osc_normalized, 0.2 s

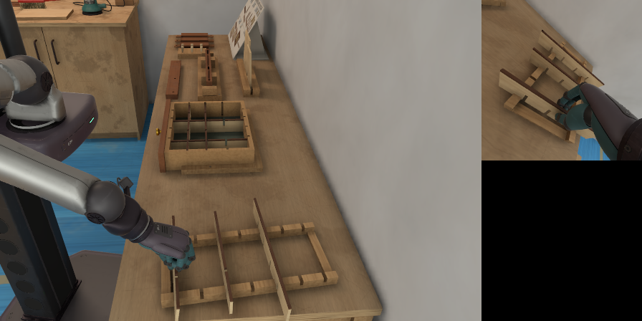R 468 -244 49, 0 0 -100, 95 30 0, 1, tips 15 41 124, 24 56 125, 6 56 125, -10 41 59, -21 39 55. Base. Camera 669 -797 724, -9 82 -57, 99 13 2

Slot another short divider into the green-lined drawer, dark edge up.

[0.000, 0.000, 0.000, 0.000, 0.000, 0.000, 1.00, 0.000, 0.000, 0.000, 0.000, 0.000, 0.000, 0.000, 0.000, 0.000, 0.000, 0.000, 0.000, 0.002, -0.006, 0.008, 0.000, 0.000, 0.000]
